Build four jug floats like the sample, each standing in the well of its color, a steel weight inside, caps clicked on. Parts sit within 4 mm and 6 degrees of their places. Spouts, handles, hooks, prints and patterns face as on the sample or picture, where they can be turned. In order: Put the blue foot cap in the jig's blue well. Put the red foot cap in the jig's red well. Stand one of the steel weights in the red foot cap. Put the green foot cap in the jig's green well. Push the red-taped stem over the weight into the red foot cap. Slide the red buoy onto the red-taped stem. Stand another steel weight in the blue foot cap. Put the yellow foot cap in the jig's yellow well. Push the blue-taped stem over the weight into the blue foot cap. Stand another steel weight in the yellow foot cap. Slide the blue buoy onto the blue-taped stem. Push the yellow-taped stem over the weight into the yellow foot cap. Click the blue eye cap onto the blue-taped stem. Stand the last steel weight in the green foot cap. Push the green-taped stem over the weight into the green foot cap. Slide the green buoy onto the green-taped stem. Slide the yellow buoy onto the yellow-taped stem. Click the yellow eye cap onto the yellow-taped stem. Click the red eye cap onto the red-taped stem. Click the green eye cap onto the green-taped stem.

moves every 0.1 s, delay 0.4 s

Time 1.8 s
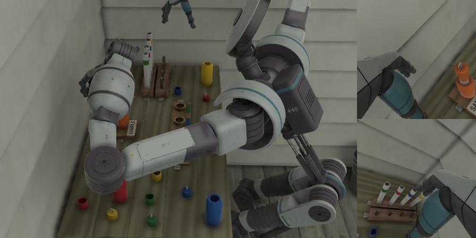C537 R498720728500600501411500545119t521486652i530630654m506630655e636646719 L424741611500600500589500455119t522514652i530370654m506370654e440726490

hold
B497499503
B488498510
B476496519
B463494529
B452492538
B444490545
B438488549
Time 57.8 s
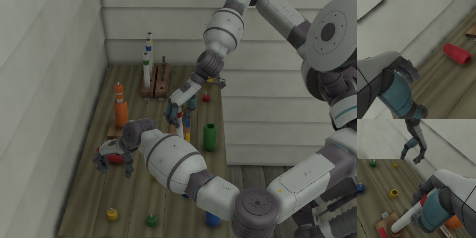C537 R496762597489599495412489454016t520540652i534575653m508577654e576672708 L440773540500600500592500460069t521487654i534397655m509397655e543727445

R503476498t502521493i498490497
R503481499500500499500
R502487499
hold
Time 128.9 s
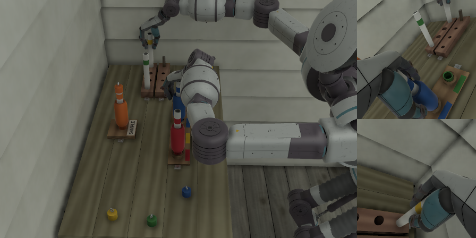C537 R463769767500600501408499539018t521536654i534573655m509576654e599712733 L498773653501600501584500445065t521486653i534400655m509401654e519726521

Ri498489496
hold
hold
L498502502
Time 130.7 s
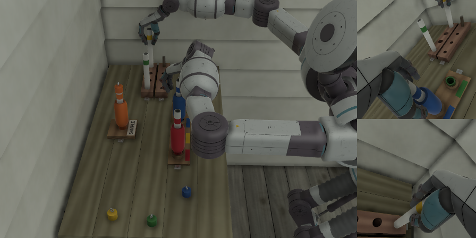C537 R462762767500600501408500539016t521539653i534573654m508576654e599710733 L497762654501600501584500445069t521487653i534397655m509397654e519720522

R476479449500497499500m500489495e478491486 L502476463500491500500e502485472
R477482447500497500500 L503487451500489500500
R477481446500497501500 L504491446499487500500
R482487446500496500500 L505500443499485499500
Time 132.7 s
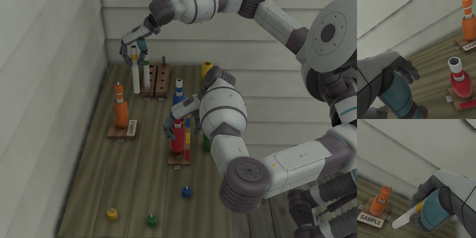C537 R452734662499600501401499516016t521539653i534573654m508576654e577692717 L501757568500600501599500512069t521487653i534397655m509397654e536710457

R547501466500497499500 L502545472
R547501467500497499500 L502538477
R546502469499497499500e506499503 L501531482
R539503474 L501521489
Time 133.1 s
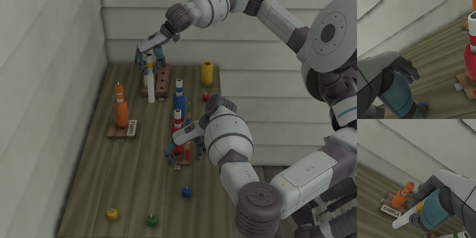C537 R469734645498600501401498510015t522539653i534573654m508576654e581690720 L501776554500600500599500512069t521487653i534397655m509397654e544720444

R531505480 L501514495
R520505486500499499500 L499506498
R512506491t502522493
L500500500
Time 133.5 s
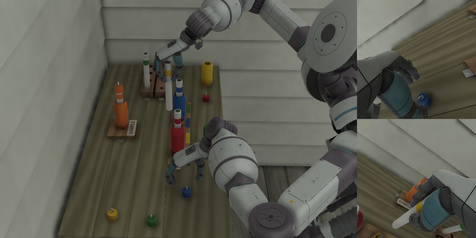C537 R488734630498600500400498506015t522539653i534573654m508576654e585688721 L502791545500600500599500512069t521487653i534397655m509397654e552730435

R501501499
R500500500500500499500
R500500500
hold
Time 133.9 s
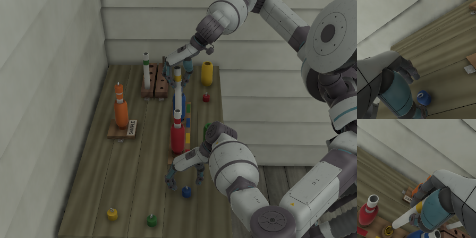C537 R495737625498600500400498505015t522539653i534573654m508576654e585688721 L502793544500600500599500512069t521487653i534397655m509397654e553732434

hold
L500499499
L501499499
L501499499
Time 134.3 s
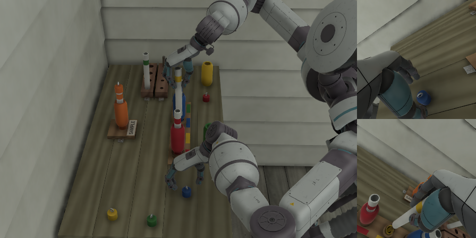C537 R495737625499600500400499505016t522539653i534573654m508576654e585688721 L502793545500600500599500512069t521487653i534397655m509397654e553732434

hold
hold
hold
R499505502 Lt500496500i500502500m500503500
R499511503 L500501500t500493500i500506500m500506500
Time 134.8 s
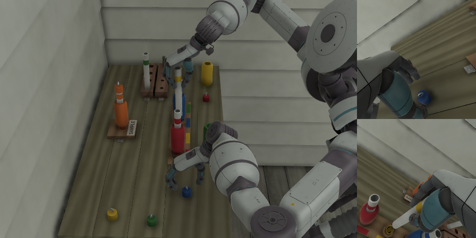C537 R495737625499600500400499505016t522539653i534573654m508576654e585688721 L502793544500600500599500512069t521487653i534397655m509397654e554732433

R499517504 Lt500490500i500509500m500509500
R498518503e499511503 Lt500496500i500505500m500505500
R499514502 Lt500497500i500505500m500505500
R499508501 Lt500502500i500502500m500501500
R500506500 Lt500495499i500505499m500503499
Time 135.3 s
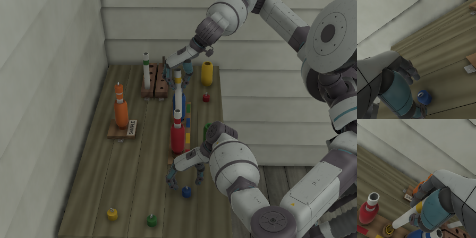C537 R495740625499600500400499505016t522539653i534573654m508576654e585688722 L502793544500600500599500512061t521482653i534401655m509402654e554732433

R500508500 Lt500499500i500502500m500501500
R500514500 Lt500499500i500502500
R500519500 Lt501491499i499504499m500504499
R500522500 Lt500499500i500499500m500500501
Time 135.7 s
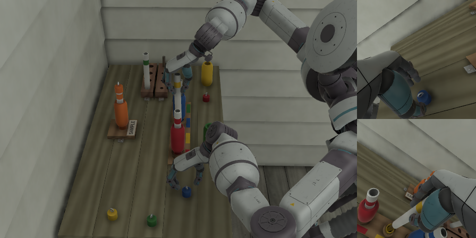C537 R495745626499600500400499505016t522539653i534573654m508576654e585692722 L502793544500600500599500512052t521479653i534407655m509407654e554732433

R501524500t501522493i498490497m500489495 Li500498500m500499500
R501522500e498511502
R500518500
R500514501
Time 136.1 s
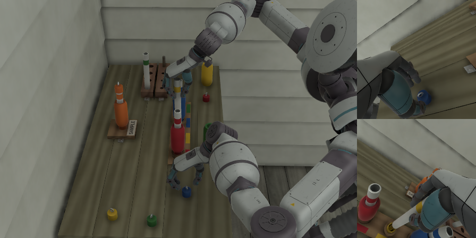C537 R495751626499600500400499505016t522539653i534573654m508576654e585693723 L502793544500600500599500512042t522473653i533411654m509410654e554732433

R500512500
R501512497502500501500
R502514495503500502500
R502516496503500502500
